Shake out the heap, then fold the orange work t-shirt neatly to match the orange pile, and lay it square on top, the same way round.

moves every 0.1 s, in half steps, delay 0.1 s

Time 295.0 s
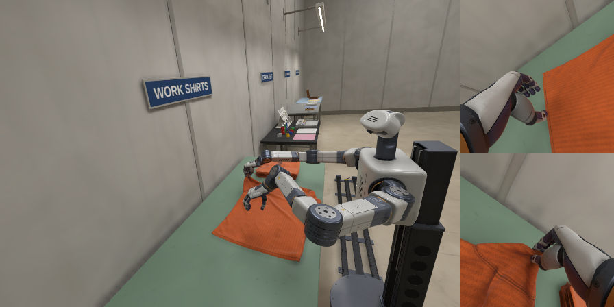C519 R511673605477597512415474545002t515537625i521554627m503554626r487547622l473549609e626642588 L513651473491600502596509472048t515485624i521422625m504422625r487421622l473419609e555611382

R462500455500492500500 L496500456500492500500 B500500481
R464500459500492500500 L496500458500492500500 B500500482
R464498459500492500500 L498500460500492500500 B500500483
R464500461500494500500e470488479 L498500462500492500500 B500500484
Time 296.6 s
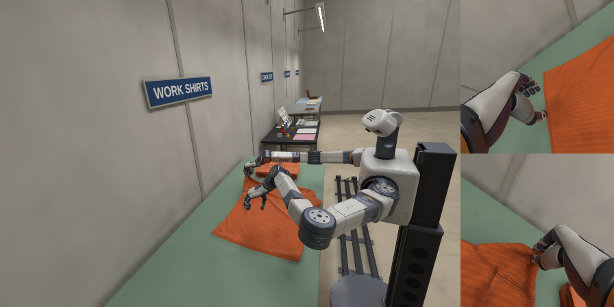C519 R511673605477597512415474546002t515537625i521554627m503554626r487547622l473549609e625639579 L513651473492600502596509472048t515485624i521422625m504422625r487421622l473419609e551614382

R493500491 L499500492500498500500 B500500496
R495500494
R496500496 L500500498 B500500499
L500500498
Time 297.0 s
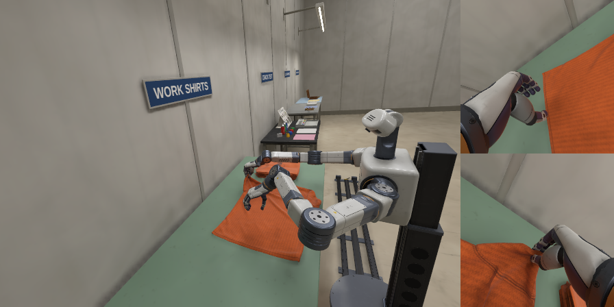C519 R511673605477597512415474545002t515537625i521554627m503554626r487547622l473549609e625639579 L513651473492600502596509472048t515485624i521422625m504422625r487421622l473419609e551614382

hold
hold
hold
L488506503500502500500
L472514507500504498500
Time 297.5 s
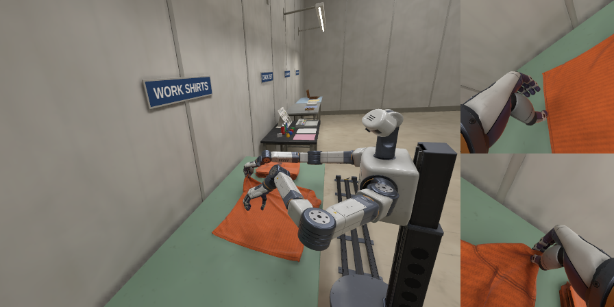C519 R511673605477597512415474545002t515537625i521554627m503554626r487547622l473549609e625639579 L513651473492600502596509472048t515485624i521422625m504422625r487421622l473419609e551614382

L455526512498506496500
L443532517498506496500
L437534518498506496500
L437534518500508496500
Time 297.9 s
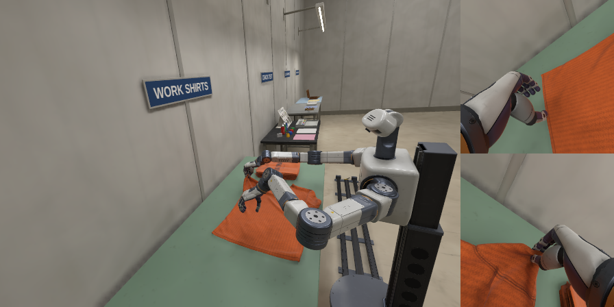C519 R511673605477597512415474545002t515537625i521554627m503554626r487547622l473549609e625639579 L503656475494600501595506468048t515485624i521422625m504422625r487421622l473419609e548616386

L437534518500508496500
L437534518500508496500e487508531
L437534516498508496500e485506538
L437534516498508496500e486510540
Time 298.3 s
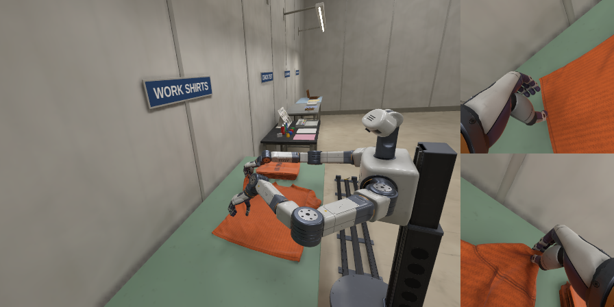C519 R511673605477597512415474545002t515537625i521554627m503554626r487547622l473549609e625639579 L490663479498600500593502462048t515485624i521422625m504422625r487421622l473419609e546618393

L437534518500508496500e484512546
L437532518500506496500
L437534518498506496500
L437534518498508496500
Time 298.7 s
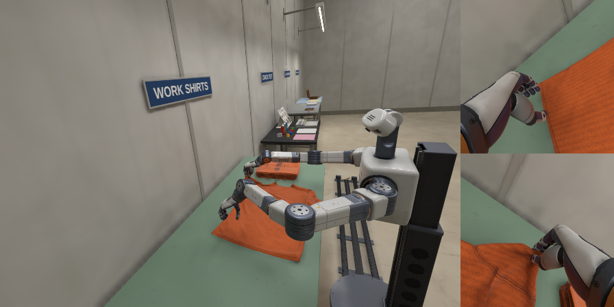C519 R511673605477597512415474545002t515537625i521554627m503554626r487547622l473549609e625639579 L478670482502600499591498458048t515485624i521422625m504422625r487421622l473419609e543621403

L437534518500508496500
L437532518500508498500
L437534518498508498500
L439532518498506498500
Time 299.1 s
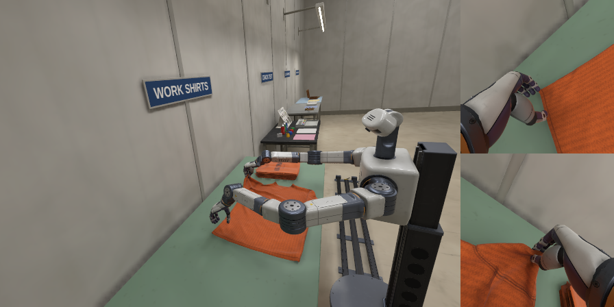C519 R511673605477597512415474545002t515537625i521554627m503554626r487547622l473549609e625639579 L463678486505600497587494452048t515485624i521422625m504422625r487421622l473419609e541625417

L459534512500504498500
L477532508
L488532503
L490532503
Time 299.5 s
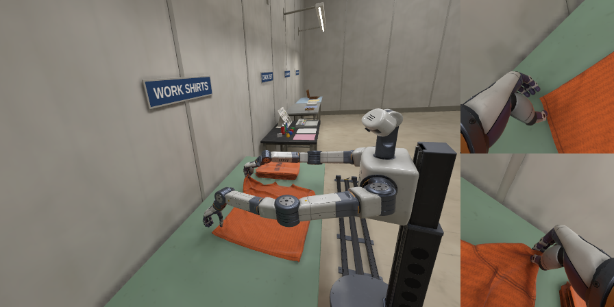C519 R511673605477597512415474545002t515537625i521554627m503554626r487547622l473549609e625639579 L457685488506600497586493450048t515485624i521422625m504422625r487421622l473419609e541629428

L490532503
L492532503
L494526501
L496520502
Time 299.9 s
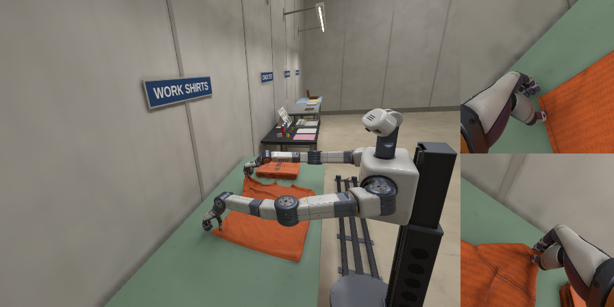C519 R511673605477597512415474545002t515537625i521554627m503554626r487547622l473549609e625639579 L456691488506600497586493450048t515485624i521422625m504422625r487421622l473419609e542633433

L498518500
L500518500
L500514500
L498510502
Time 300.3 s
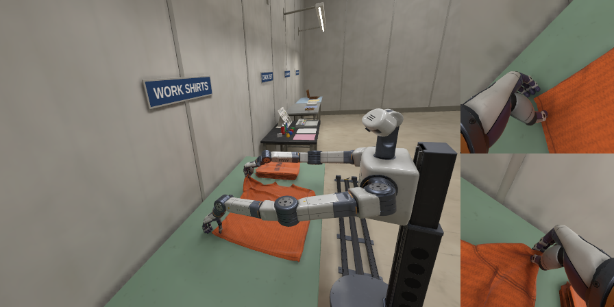C519 R511673605477597512415474545002t515537625i521554627m503554626r487547622l473549609e625639579 L455694488506600497586493450048t515485624i521422625m504422625r487421622l473419609e542634434

hold
hold
hold
hold
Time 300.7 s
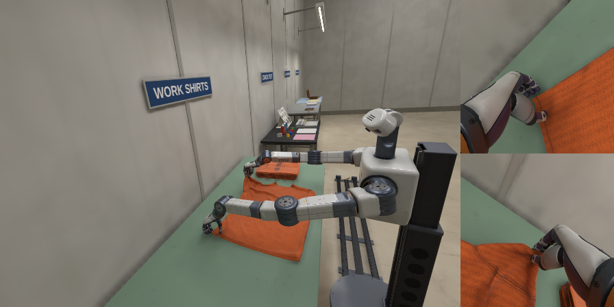C519 R511673605477597512415474545002t515537625i521554627m503554626r487547622l473549609e625639579 L455695489506600497586493450048t515485624i521422625m504422625r487421622l473419609e543635435

L502502498t500494500i500505500m500504500r500506500l500506500
hold
L504502498t500494500m500504500r500506500l500506500
L504502498t500495500i500504500m500504500r500506500l500505500
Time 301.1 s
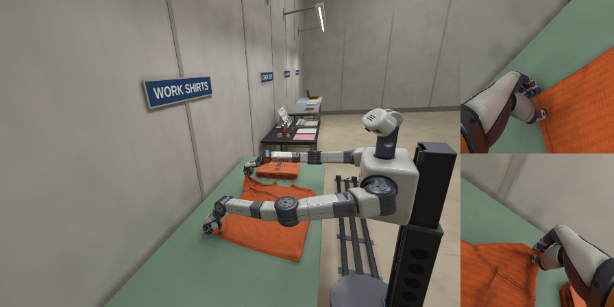C519 R511673605477597512415474545002t515537625i521554627m503554626r487547622l473549609e625639579 L456695489506600497586494450038t515479625i521426625m504426625r487427622l473425609e542635434

L504502498t500496500i500504500m500504500r500506500l500505500
L504502498t500496500i500504500m500504500r500506500l500505500
L504502498t500496500i500504500m500504500r500506500l500505500
Lt500495500i500504501m500504501r500506500l500505500
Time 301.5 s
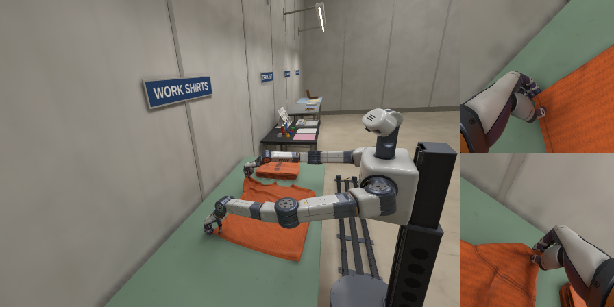C519 R511673605477597512415474545002t515537625i521554627m503554626r487547622l473549609e625639579 L456695488506600497586494450029t515475625i521430625m504431625r487434622l472431609e542635432

L504502498t500495499i500504500m500504500r500506500l500505500
Lt500495500i500505500m500505500r500506500l500505500
L504504498t500496500i500506500m500506500r500506499l500505500
Lt500497500i500505500r500506499l500505500
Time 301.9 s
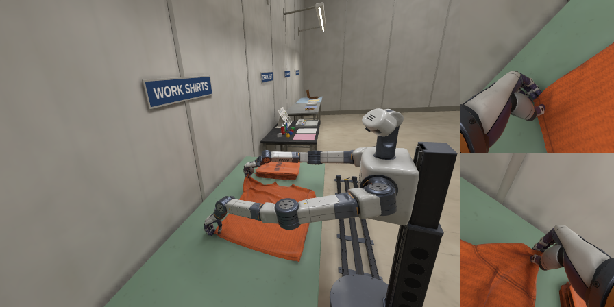C519 R511673605477597512415474545002t515537625i521554627m503554626r487547622l473549609e625639579 L457695488506600497587494450018t515469625i521435626m504437625r487442622l472438609e542635430

L504502498t500495500i500506500m500505500r500506500l500505500
Lt500495500i500506500m500506500r500505500l500505500
L502502498t500495500i500506500r500505500l500505500
L504504498t500495500i500506500m500506500r500506500l500505500
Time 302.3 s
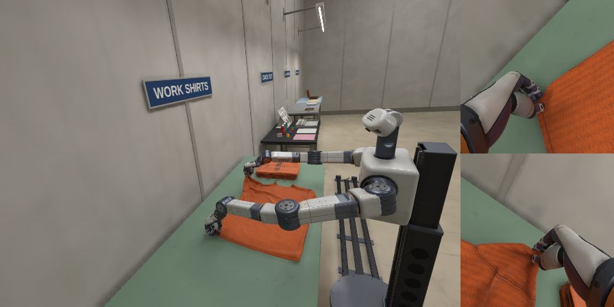C519 R511673605477597512415474545002t515537625i521554627m503554626r487547622l473549609e625639579 L458695487506600497586494450006t515465625i521442626m504444626r487449622l472445609e542635429

Lt500494500i500507500m500506500l500505500
Lt500494499i500507499m500506499l500505500
L502504500t500492499i500509498m500507499
Lt500493499i500505499m500502499
